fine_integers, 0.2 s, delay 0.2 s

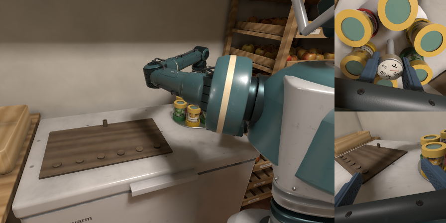R 325 246 112, 8 99 -11, 100 -8 0, 108. L 531 356 122, 1 0 -100, -91 42 -1, 38. Base. Camera -413 219 506, 85 25 -45, 31 -95 5
32508,24586,11209,-13444,-12503,-12132,10782,53053,35555,12177,-16812,26448,-57,3848,0,0,0

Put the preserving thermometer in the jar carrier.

32516,24570,11195,-13441,-12500,-12134,10782,53054,35431,10400,-16810,26494,-81,91,-20,-2,0
